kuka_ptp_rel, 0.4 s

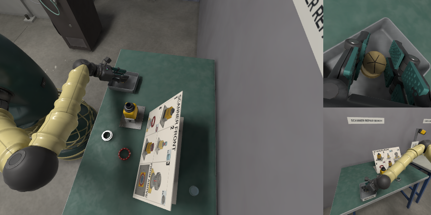R joints 116 39 68 135 50 64 91, 648 -1 61, 70 25 -67, 34 -94 0, 34. Torso joints 430. Camera 792 -607 813, 7 44 -89, 99 -12 2

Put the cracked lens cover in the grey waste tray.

PTP_REL {A1 -2.01, A2 -0.14, A3 -0.36, A4 0.04, A5 -2.43, A6 0.41, A7 0.72}
GRIP(24.2)
SET_torso({t1 1.0})
